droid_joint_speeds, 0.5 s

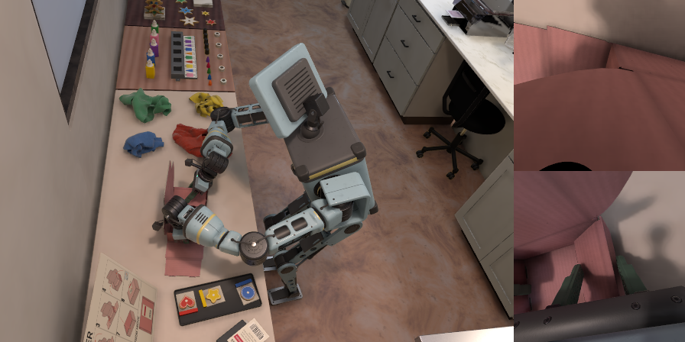R joints 93 21 -74 107 39 -93 91, 547 -43 51, 52 4 -85, -22 -96 -17, 51. L joints 103 20 -78 67 80 -100 34, 578 146 16, -18 4 -98, -20 -98 0, 3. Torso joints 391. Base. Camera 673 952 1382, -25 -61 -75, -97 23 13

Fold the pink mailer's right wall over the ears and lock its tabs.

[0.06, -0.04, -0.25, -0.01, -0.22, -0.15, 0.03, 0.89, 0.00, 0.00, 0.00, 0.00, 0.00, 0.00, 0.00, 1.00, 0.001, 0.000, 0.000, 0.000]
